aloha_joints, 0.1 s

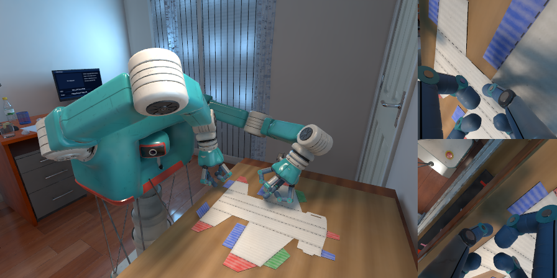R joints 121 23 -96 116 96 -64 117, 316 19 835, 16 0 -99, 99 -3 16, 6, tips 0 0 123, 19 0 91, 0 19 91, -19 0 91. L joints 79 22 -52 58 103 -104 -54, 481 40 831, -49 -31 -81, 16 89 -43, 6, tips 0 1 124, 19 0 91, 0 -19 91, -19 0 91. Torso joints 312. Base. Camera 615 -522 1220, -48 81 -34, 87 50 -3
[1.381, 0.381, -0.903, 1.007, 1.802, -1.809, -0.937, 0.05, 0.000, 0.001, 0.124, 0.019, 0.000, 0.091, 0.000, -0.019, 0.091, -0.019, 0.000, 0.091, 2.112, 0.400, -1.675, 2.030, 1.681, -1.111, 2.037, 0.05, 0.000, 0.000, 0.123, 0.019, 0.000, 0.091, 0.000, 0.019, 0.091, -0.019, 0.000, 0.091, 0.312, 0.000, 0.000, 0.000]

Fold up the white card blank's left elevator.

[1.369, 0.408, -0.897, 1.011, 1.801, -1.825, -0.960, 0.05, 0.000, 0.001, 0.124, 0.019, 0.000, 0.091, 0.000, -0.019, 0.091, -0.019, 0.000, 0.091, 2.050, 0.326, -1.627, 1.859, 1.801, -1.139, 1.898, 0.05, 0.000, 0.000, 0.123, 0.020, 0.000, 0.091, 0.000, 0.020, 0.091, -0.020, 0.000, 0.091, 0.312, 0.000, 0.000, 0.000]
